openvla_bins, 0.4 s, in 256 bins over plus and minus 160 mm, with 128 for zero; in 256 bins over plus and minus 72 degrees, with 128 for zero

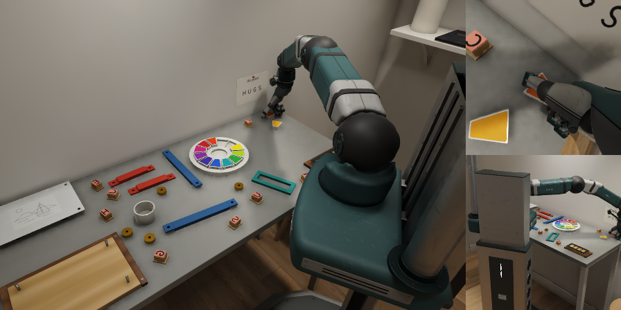R 200 -141 1325, 28 96 6, -42 6 91, 0, tips 79 76 81, 23 42 61, 5 40 64. Base. Camera 672, 3 -80 -60

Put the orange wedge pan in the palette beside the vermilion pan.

128 114 117 128 128 128 0 128 128 128 128 128 128 128 128 128 128 128 128
